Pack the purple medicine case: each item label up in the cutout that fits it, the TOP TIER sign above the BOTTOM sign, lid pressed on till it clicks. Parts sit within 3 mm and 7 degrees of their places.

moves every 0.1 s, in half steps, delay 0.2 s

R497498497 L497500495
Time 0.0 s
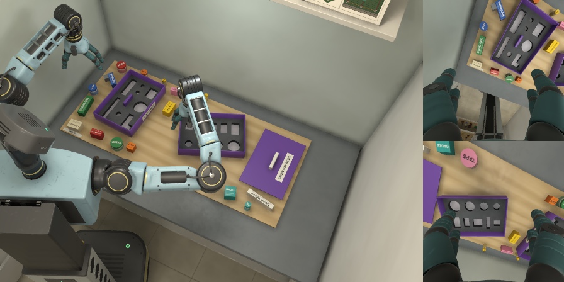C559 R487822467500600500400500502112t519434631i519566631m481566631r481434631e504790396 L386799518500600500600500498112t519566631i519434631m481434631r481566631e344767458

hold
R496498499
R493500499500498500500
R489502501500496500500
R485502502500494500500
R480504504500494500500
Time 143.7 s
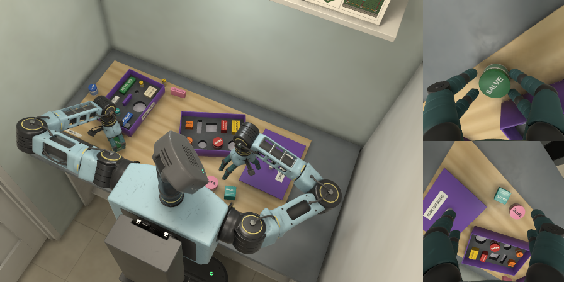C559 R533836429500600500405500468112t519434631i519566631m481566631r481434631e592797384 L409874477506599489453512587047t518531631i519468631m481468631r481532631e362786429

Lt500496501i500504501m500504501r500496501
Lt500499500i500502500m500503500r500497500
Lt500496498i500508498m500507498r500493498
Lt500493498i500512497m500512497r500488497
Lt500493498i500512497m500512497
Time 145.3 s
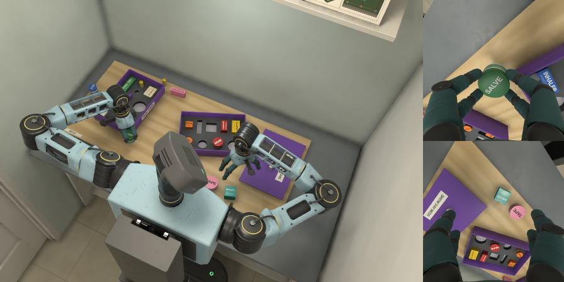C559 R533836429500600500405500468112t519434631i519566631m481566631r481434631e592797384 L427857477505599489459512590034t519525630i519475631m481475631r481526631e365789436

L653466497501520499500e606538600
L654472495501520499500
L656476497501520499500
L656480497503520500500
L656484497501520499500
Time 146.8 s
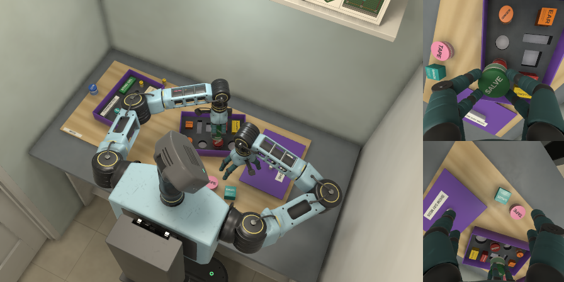C559 R533836429500600500405500468112t519434631i519566631m481566631r481434631e592797384 L516848477500599488497512599034t519525630i519475631m481475631r481526631e442801467

L543554500
L516538501503502497500
L501522501
hold
hold
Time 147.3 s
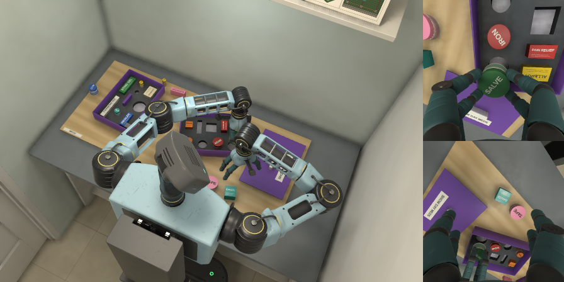C559 R533836429500600500405500468112t519434631i519566631m481566631r481434631e592797384 L532857476499599489504511599034t519525630i519475631m481475631r481526631e459802459

hold
hold
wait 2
L493498499
hold
hold
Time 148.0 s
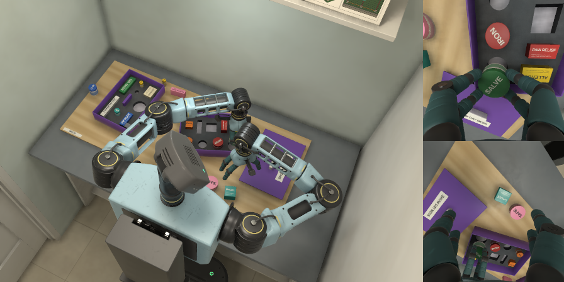C559 R533836429500600500405500468112t519434631i519566631m481566631r481434631e592797384 L532859477500599490504510599034t519525630i519475631m481475631r481526631e459803459

hold
hold
L497512500
L497526500
L497540500
L497546500
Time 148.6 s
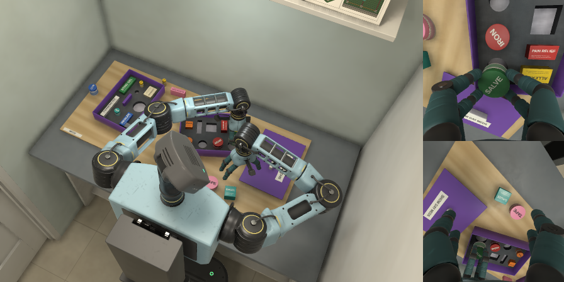C559 R533836429500600500405500468112t519434631i519566631m481566631r481434631e592797384 L532860477500599490504510599034t519525630i519475631m481475631r481526631e459803460

L497544497
L497536497
L497530497
L497526497
L497522500
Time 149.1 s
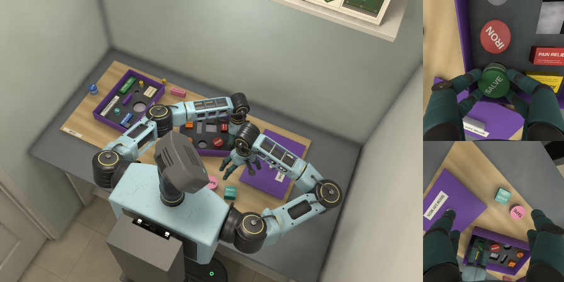C559 R533836429500600500405500468112t519434631i519566631m481566631r481434631e592797384 L532867477500599490504510599034t519525630i519475631m481475631r481526631e459806458

L497520500
hold
hold
L497502497
hold
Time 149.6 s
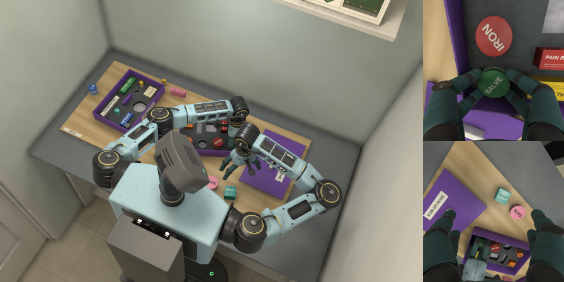C559 R533836429500600500405500468112t519434631i519566631m481566631r481434631e592797384 L532872477500599490504510599034t519525630i519475631m481475631r481526631e460808457

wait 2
Lt500496499i500508498m500508498r500491498
Lt500499499i500503499m500503499r500497499
Lt500501500i500499500m500499500r500501500
Lt500503500i500497500m500497500r500503500
Lt500504500i500496500m500496500r500504500
Lt500503500r500503500
Li500497500m500497500
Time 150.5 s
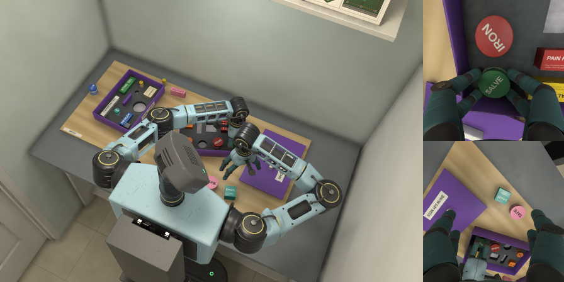C559 R533836429500600500405500468112t519434631i519566631m481566631r481434631e592797384 L532873477500599490504510599038t519528630i519473630m481474631r481528631e460808457

Lm500497500
L499496499i500498500r500501500
L499486499t500501501i500498501
L494474498
L487450491
L475432483
L463426472
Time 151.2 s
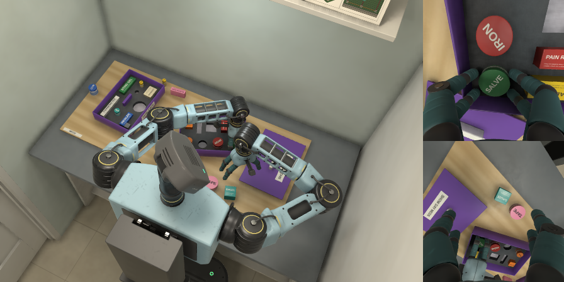C559 R533836429500600500405500468112t519434631i519566631m481566631r481434631e592797384 L532872477500599490504510599046t519531631i519469631m481469631r481531631e460808457

L453436466t500505500i500496500m500495501r500505501
L458458468
L467480476i500496500
L481494486
hold
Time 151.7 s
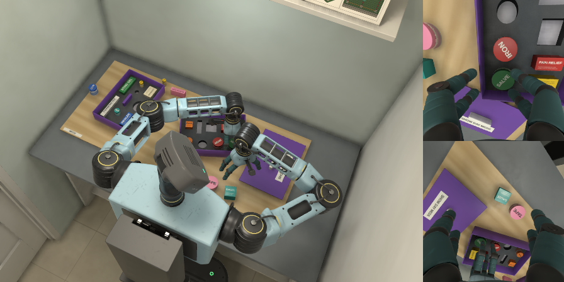C559 R533836429500600500405500468112t519434631i519566631m481566631r481434631e592797383 L527861473500600490504510599050t519533631i519467631m481467631r481533631e450805463

hold
hold
hold
B500501497
B499503488
B498505474
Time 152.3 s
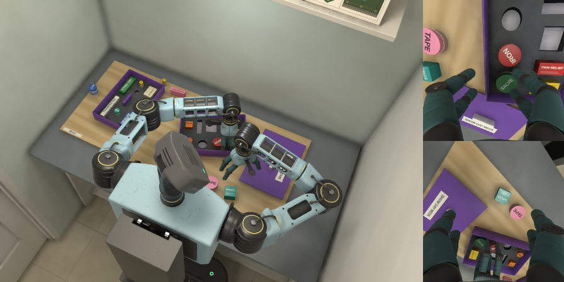C559 R533836429500600500405500468112t519434631i519566631m481566631r481434631e592797384 L524859471500599490504510599055t519536631i519464631m481465632r481535632e448805464

B498508460
B498511448
B497513438
B496514431
B496515426
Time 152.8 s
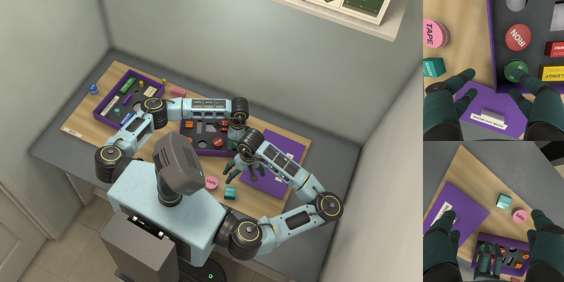C559 R536836424500600500403500476112t519434631i519566631m481566631r481434631e590797371 L531859466499599490513510599055t519536631i519464631m481465632r481535632e456805467

B497516423
B497516423
B496516426
B496514431
B497512439
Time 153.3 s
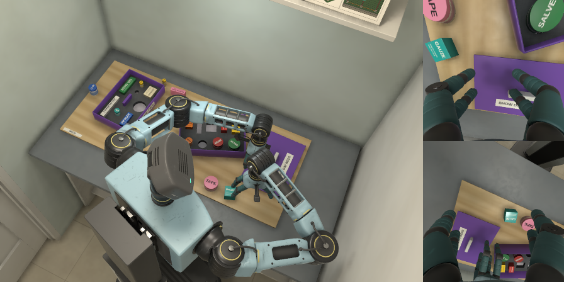C559 R543836406500600500400500502112t519434631i519566631m481566631r481434631e581797341 L548859449496599491538510592055t519536631i519464631m481465632r481535632e477805469

B498510450
B498508462
B498505475
B499502489
hold
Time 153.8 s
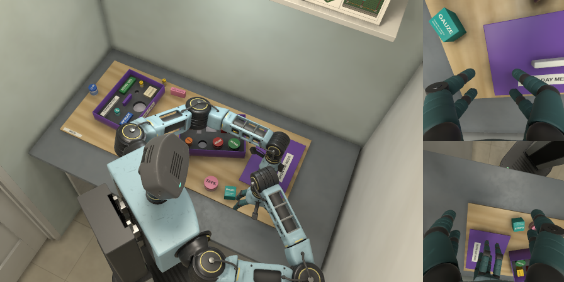C559 R544836390500600500403500526112t519434631i519566631m481566631r481434631e568797320 L560859430494599492558510581055t519536631i519464631m481465632r481535632e493805467

hold
hold
hold
hold
R502488494e501486493 L490490499500496500500
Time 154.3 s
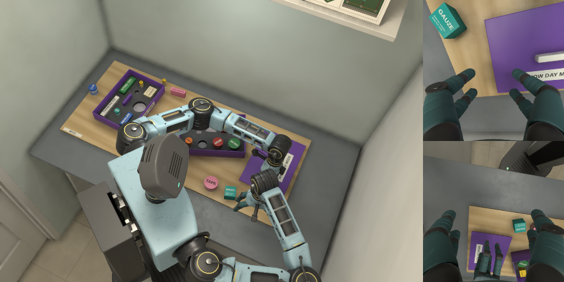C559 R544836389500600500404500528112t519434631i519566631m481566631r481434631e567797318 L561859429494599492560510579055t519536631i519464631m481465632r481535632e495805466

R510478485e500470479 L479482497501492499500
R532470464e496468451 L456480493503482497500
R552468442e487474427 L431486487505472497500
R572476419e476480404 L410498484505462497500
R582486407e467486393 L397508481507456498500
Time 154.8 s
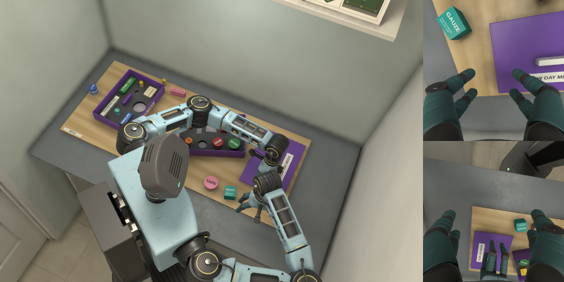C559 R547833386500600500404500528112t519434631i519566631m481566631r481434631e567793315 L557857428496600492556509583055t519536631i519464631m481465632r481535632e493805468

R585502404e460492395 L390520480507452498500
R580516410e458502403 L388530478508452500500
R561526428 L391542481508452500500
R540530452 L398550482507456501500
R520524475 L423552488504468501500
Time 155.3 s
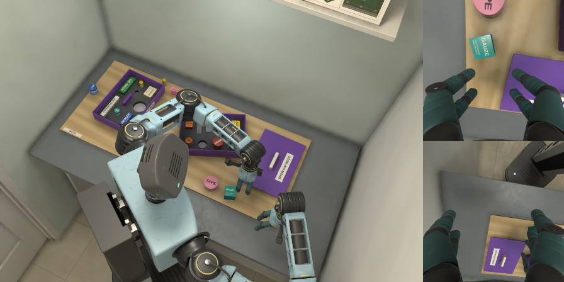C559 R563832369499600501404499528112t519434631i519566631m481566631r481434631e561791295 L538860425500600497529503596055t519536631i519464631m481465632r481535632e483808478

L449546492503480500500
L474532496501490501500
hold
hold
hold
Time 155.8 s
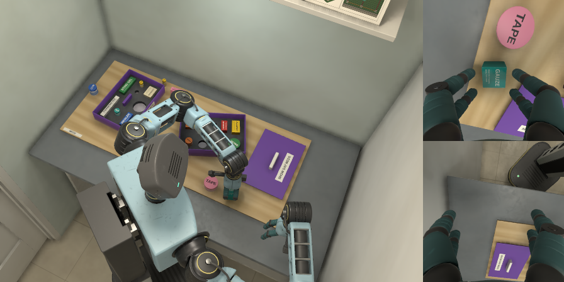C559 R567836365500600500404500528112t519434631i519566631m481566631r481434631e557792290 L526868423500600500511500599055t519536631i519464631m481465632r481535632e476813481

hold
hold
hold
hold
R497498503
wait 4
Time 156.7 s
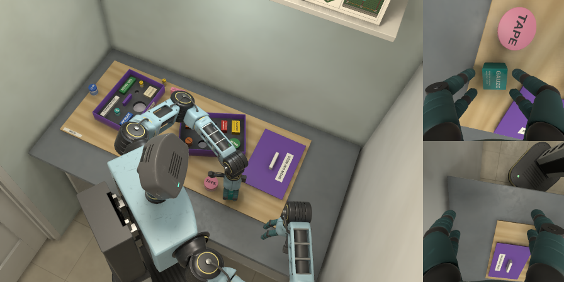C559 R567836365500600500404500528112t519434631i519566631m481566631r481434631e557792290 L526869422500600500511500599055t519536631i519464631m481465632r481535632e476814480

L499506501
L497512503
L497520503
L497520503500500497500
L499518501
L499514501
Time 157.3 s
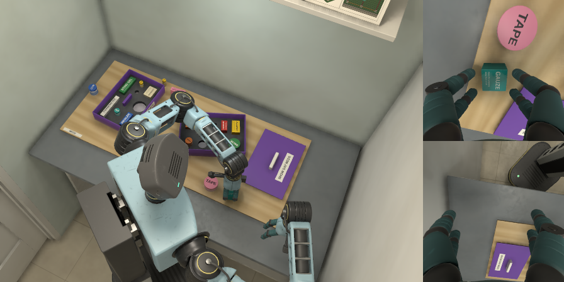C559 R567836365500600500404500528112t519434631i519566631m481566631r481434631e558792290 L526871423500600500511500599055t519536631i519464631m481465632r481535632e476814480

hold
L497504500500500500500
hold
Lt500495500i500505500m500505500r500495500
hold
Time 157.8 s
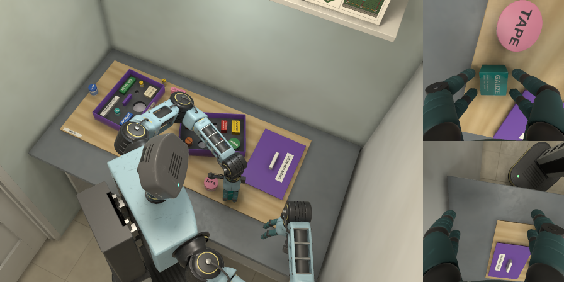C559 R567836365500600500404500528112t519434631i519566631m481566631r481434631e558792290 L527873423501600500511500599055t519536631i519464631m481465632r481535632e475815480

Lt500495500i500505500
Lt500495500i500505500m500505500r500494500
Lt500499499i500502499m500502499r500498499
Lt500495499i500508498m500508498r500492498
Lt500492498i500512497m500513497r500487497
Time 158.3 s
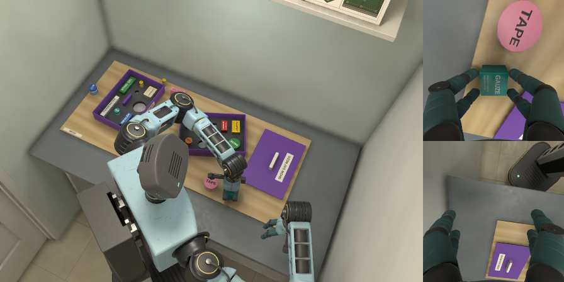C559 R567836365500600500404500528112t519434631i519566631m481566631r481434631e558792290 L526873423501600500511500599045t519530631i519469631m481469632r481530632e475815480

Lt500490498i500514497m500515496r500485496
L497496500m500514497r500486497
L497486503t500492499
L496472507
L491456532
L485442559500498500500
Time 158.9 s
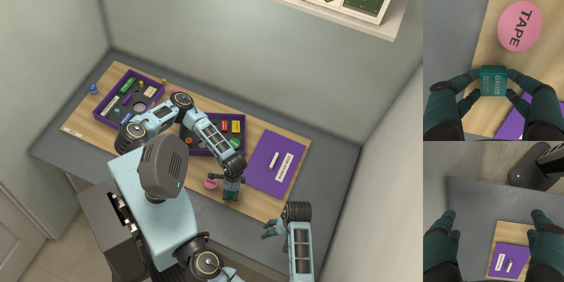C559 R567836365500600500404500528112t519434631i519566631m481566631r481434631e558792290 L526873423501600500511500599038t519527630i519473630m481473631r481527631e475815480

L477438589
L471442611500496500500
L468448624
L466454628500496500500
L465460632501496501500
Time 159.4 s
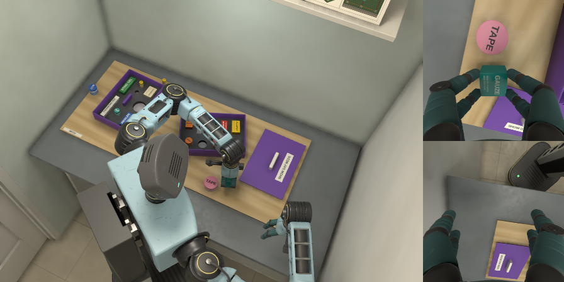C559 R567836365500600500404500528112t519434631i519566631m481566631r481434631e557792290 L524863434501600500510500599038t519527631i519473630m481473631r481527631e468810487

L465464632501496501500
L464470634
L465474635501496501500
L464478637
L464482637501496501500
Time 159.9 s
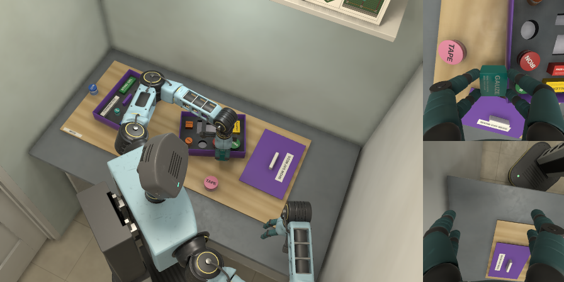C559 R567836365500600500404500528112t519434631i519566631m481566631r481434631e557792290 L518855460501600500508500600038t519527631i519473630m481473631r481527631e449802495

L464490637
L465498632501496499500
L469512617501496499500
L473526596
L481534563
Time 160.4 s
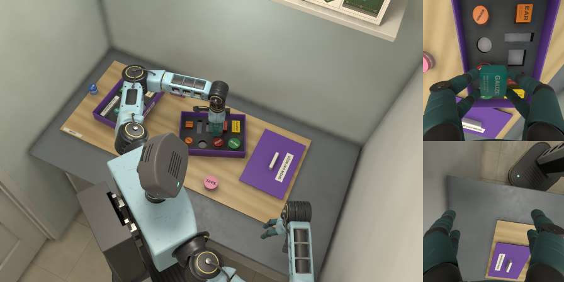C559 R567836365500600500404500528112t519434631i519566631m481566631r481434631e557792290 L511852487500600499506501600038t519527631i519473630m481473631r481527631e435797496

L489536533
L494526513
L497514503
hold
hold
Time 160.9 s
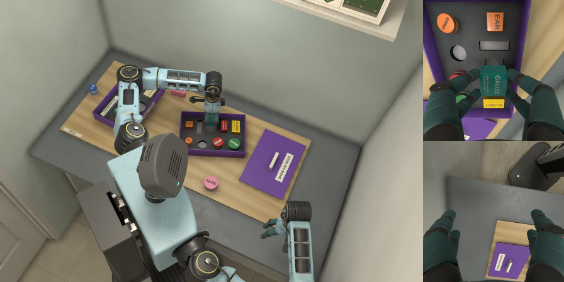C559 R567836365500600500404500528112t519434631i519566631m481566631r481434631e558792290 L508858499501600499504501600038t519527631i519473630m481473631r481527631e431797496

hold
hold
hold
L500500497
L501500496
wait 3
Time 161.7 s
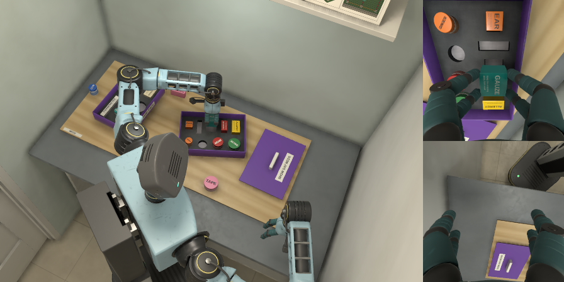C559 R567836365500600500404500528112t519434631i519566631m481566631r481434631e558792290 L508859499501600500504500600038t519527631i519473630m481473631r481527631e431798496

hold
L497510500500500503500
L497524500
L497538500
L497546500
L497542500
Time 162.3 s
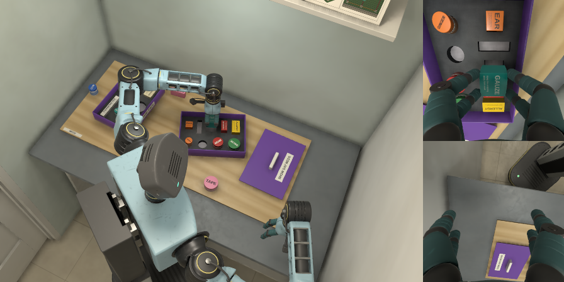C559 R567836365500600500404500528112t519434631i519566631m481566631r481434631e558792290 L508861499499600500504500600038t519527631i519473630m481473631r481527631e432798496

L499536499
L499530499
L499526499
L499524499
L499520499
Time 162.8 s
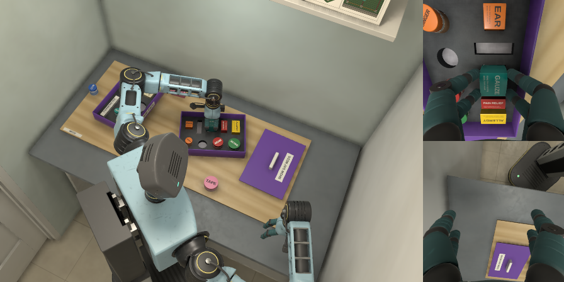C559 R567836365500600500404500528112t519434631i519566631m481566631r481434631e558792290 L508869499499600500504500600038t519527631i519473630m481473631r481527631e433800495

L499514499
hold
hold
hold
hold
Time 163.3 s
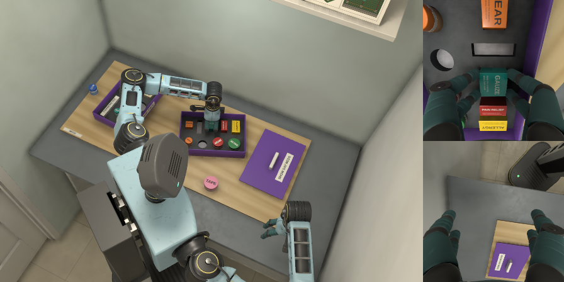C559 R567836365500600500404500528112t519434631i519566631m481566631r481434631e558792290 L508872500499600500504500600038t519527631i519473630m481473631r481527631e433802495

Lt500496499i500506499m500506499r500493499
Lt500501500i500501500m500501500r500501500
Lt500502500i500498500m500498500r500502500
Lt500504500i500496500m500496500r500504500
Lt500504500i500496500m500496500r500504500
hold
Li500498500m500498500
Lt500501500m500498500
L499490499i500499500r500501500
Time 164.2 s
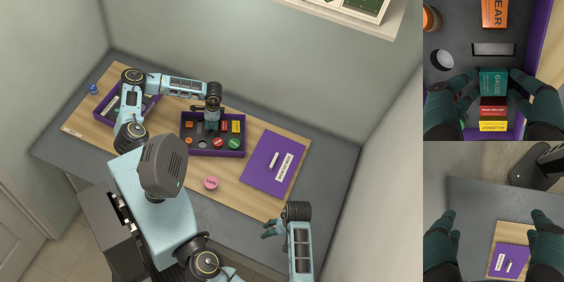C559 R567836365500600500404500528112t519434631i519566631m481566631r481434631e558792290 L508872499499600500504500600049t519533631i519468631m481468631r481533631e433802495

L499476499
L493460505500502500500
L485446516
L467444537503506500500
L446450564503512500500
L424462588504516498500t500495500i500505500m500505500r500495500
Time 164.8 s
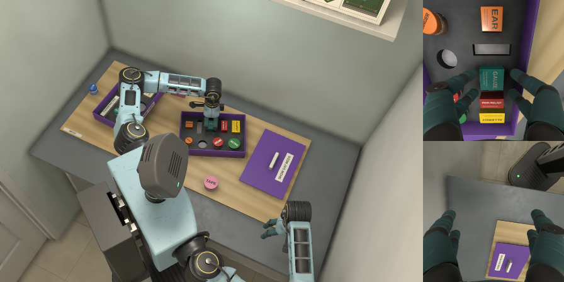C559 R567836365500600500404500528112t519434631i519566631m481566631r481434631e558792290 L507868500499600500505500600049t519533631i519467631m481467631r481533631e432800495

L413474604506518500500
L407486610506518500500t500495500r500495500
L405496613506518500500t500495500i500505500m500505500r500495500
L406504612506520500500t500495500i500504500m500505500r500495500
L405512613506520500500i500504500m500505500
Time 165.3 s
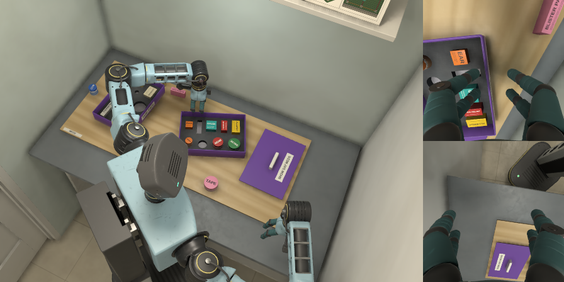C559 R567836365500600500404500528112t519434631i519566631m481566631r481434631e558792290 L493861519500600503516497599040t519528631i519472631m481471631r481529631e421794494

L409520609507518498500t500497499i500504499m500505499r500495499
L412528601507518498500t500499500i500502500m500502500r500498500
L427534582506514500500t500497499i500504499m500504499r500495499
L451536555t500501500i500499500m500499500r500501500
L473530530t500501501i500500501m500499501
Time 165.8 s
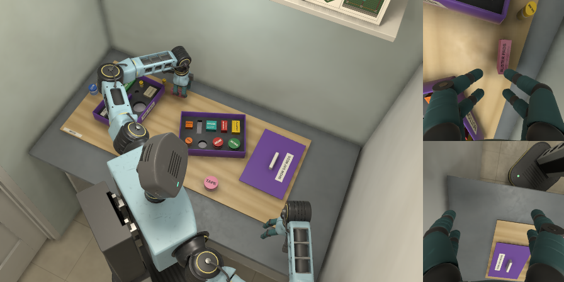C559 R567836365500600500404500528112t519434631i519566631m481566631r481434631e558792290 L475864540502600505528495596030t519523631i519477630m481477631r481523631e415792492

L489520512503502500500i500499501r500502501
hold
hold
hold
hold
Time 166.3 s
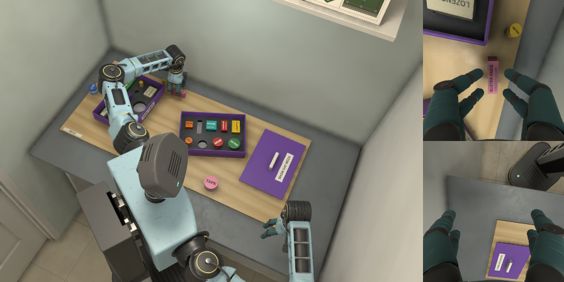C559 R567836365500600500404500528112t519434631i519566631m481566631r481434631e558792290 L471869546502600506531494595031t519524631i519477631m481476631r481524631e415793492

L498504496
L498510496500502500500
L498516496
L498520496
L500518497
L499514499t500494500i500505500m500506500r500494500
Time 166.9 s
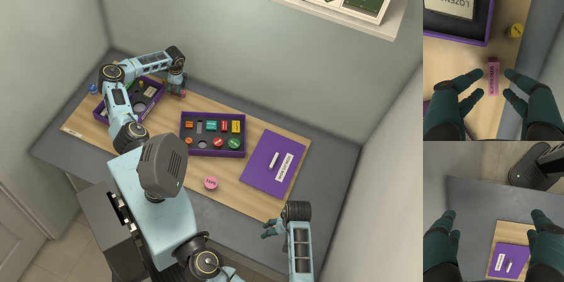C559 R567836365500600500404500528112t519434631i519566631m481566631r481434631e558792290 L471870546502600506531493595031t519524631i519476631m481476632r481524631e415793492

hold
Lt500494500i500505500m500506500r500494500
Lt500494500i500505500m500506500r500494500
L500498497i500505500
Lt500496499i500504499m500505499r500495499
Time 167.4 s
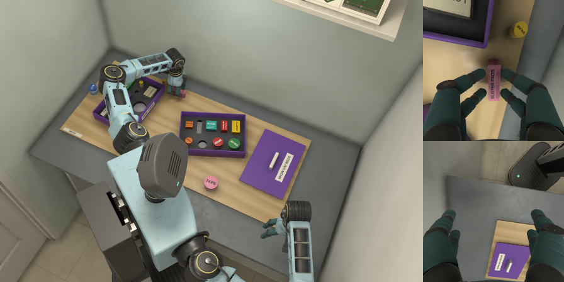C559 R567836365500600500404500528112t519434631i519566631m481566631r481434631e558792290 L470873546502600506532493595021t519518631i519481631m481481632r481519631e416794492

Lt500494497i500509497m500510496r500491496
Lt500493497i500511496m500512495r500488495
L500496497i500510496m500511496r500490496
L500486497t500493497i500512495m500512495r500489495
L502470491500506500500m500513495r500488495
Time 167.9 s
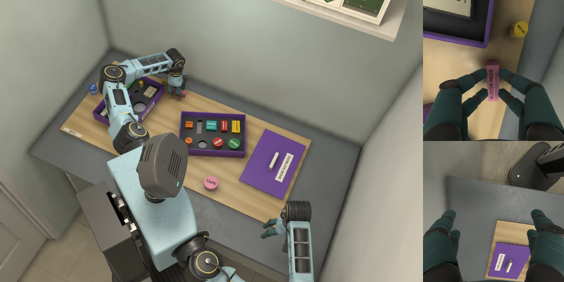C559 R567836365500600500404500528112t519434631i519566631m481566631r481434631e558792290 L471873546502600506532493595014t519514631i519483631m481484631r481515631e416794492

L511450475500520500500
L523434453500538500500
L537426428500556500500
L547428408500572500500
L553436395500582500500
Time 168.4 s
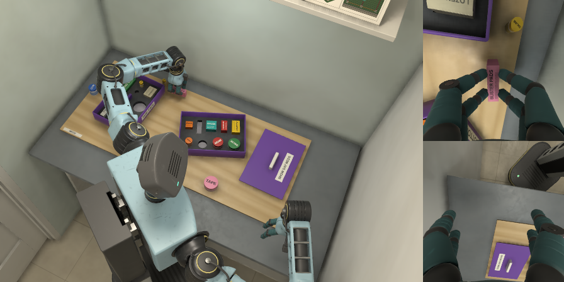C559 R567836365500600500404500528112t519434631i519566631m481566631r481434631e558792290 L472867543503600506539493592014t519514630i519484631m481485631r481515631e414792492

L557444388500590500500
L560454385500594500500
L561462380499596501500
L562474379497596500500
L561488383497594500500
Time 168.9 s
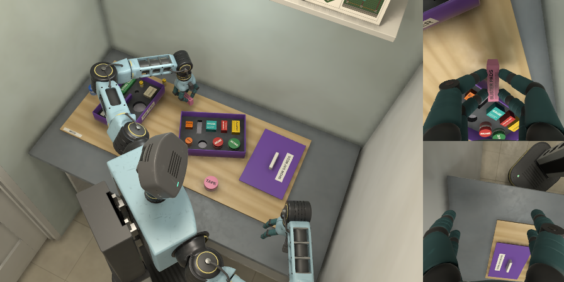C559 R567836365500600500404500528112t519434631i519566631m481566631r481434631e558792290 L482855524505600505580493559014t519514630i519484631m481485631r481515631e410788490

L554506398497582500500
L541524418497564500500
L525534448499542501500
L512536471
L503526487
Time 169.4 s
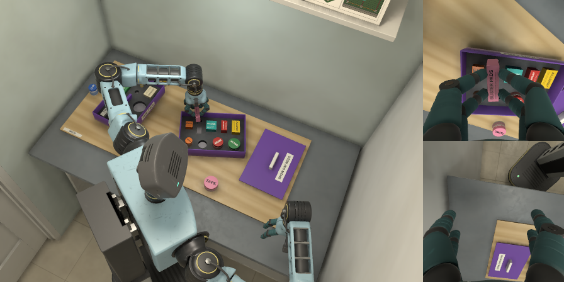C559 R567836365500600500404500528112t519434631i519566631m481566631r481434631e558792290 L494854503506600501600494505014t519514630i519484631m481485631r481515631e414791492

L500516494
hold
hold
hold
hold
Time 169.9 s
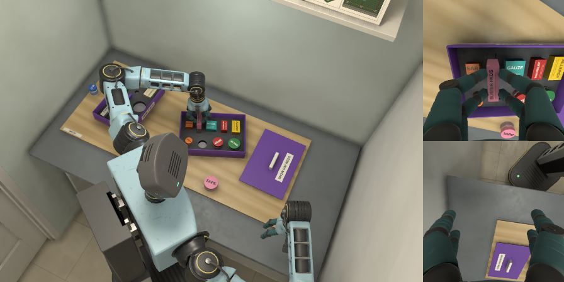C559 R567836365500600500404500528112t519434631i519566631m481566631r481434631e558792290 L495859500506600500600494495014t519514630i519484631m481485631r481515631e416793493

L500512500
L500526503502502504500
L500540503
L501548501
L500544500
L499538499
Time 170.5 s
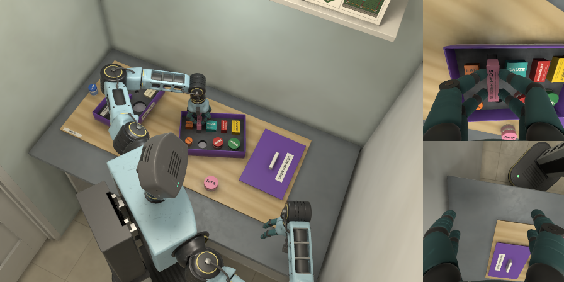C559 R567836365500600500404500528112t519434631i519566631m481566631r481434631e558792290 L495862500504600500600496495014t519514630i519484631m481485631r481515631e418794493

L499530499500500500500
L499526499
L499524499
L499520499
L499514499
